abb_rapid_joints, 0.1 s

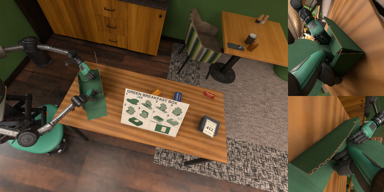R joints 63 29 -43 76 68 -57 -86, 698 -126 23, 66 -6 -75, -6 99 -14, 0, tips 14 41 124, 23 54 126, 4 52 124, -13 49 122, -28 50 109. L joints 80 33 -68 72 87 -47 -74, 699 91 36, 57 2 -82, 0 100 2, 49, tips 14 -14 124, 21 -82 125, 4 -75 126, -12 -74 122, -28 -76 109. Torso joints 169. Base. Camera 792 -728 1065, 23 43 -87, 94 -32 9
T_ROB_R: MoveAbsJ [62.9,29.4,-43.1,76.0,67.6,-57.3,-85.5], vmax, fine, tool0;
T_ROB_R: g_MoveTo 0.0;
T_ROB_R: Set_thumb [14.5,40.8,123.6];
T_ROB_R: Set_index [22.8,54.3,125.7];
T_ROB_R: Set_middle [4.0,52.0,123.9];
T_ROB_R: Set_ring [-13.4,49.2,121.7];
T_ROB_R: Set_little [-28.0,50.2,109.2];
T_ROB_L: MoveAbsJ [79.7,32.8,-68.2,71.8,86.5,-46.8,-73.8], vmax, fine, tool0;
T_ROB_L: g_MoveTo 49.1;
T_ROB_L: Set_thumb [14.5,-14.5,124.4];
T_ROB_L: Set_index [21.0,-81.7,125.2];
T_ROB_L: Set_middle [4.1,-75.4,125.5];
T_ROB_L: Set_ring [-12.0,-74.0,122.0];
T_ROB_L: Set_little [-27.5,-75.6,109.2];
Set_torso [168.9];
Set_base [0.0,0.0,0.0];

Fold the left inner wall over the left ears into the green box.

T_ROB_R: MoveAbsJ [62.8,29.1,-43.3,75.2,67.5,-57.4,-85.8], vmax, fine, tool0;
T_ROB_R: Set_thumb [17.7,67.9,110.6];
T_ROB_R: Set_index [20.6,41.4,120.4];
T_ROB_R: Set_middle [4.6,44.5,120.1];
T_ROB_R: Set_ring [-12.2,44.4,119.2];
T_ROB_R: Set_little [-27.9,50.2,109.2];
T_ROB_L: MoveAbsJ [79.3,33.0,-67.8,71.4,87.2,-46.6,-75.7], vmax, fine, tool0;
T_ROB_L: g_MoveTo 30.0;
T_ROB_L: Set_thumb [15.7,-22.5,123.4];
T_ROB_L: Set_index [20.6,-77.4,124.8];
T_ROB_L: Set_middle [4.2,-73.3,124.5];
T_ROB_L: Set_ring [-12.0,-73.3,122.0];
T_ROB_L: Set_little [-27.6,-75.0,109.2];
Set_base [0.0,0.1,0.0];
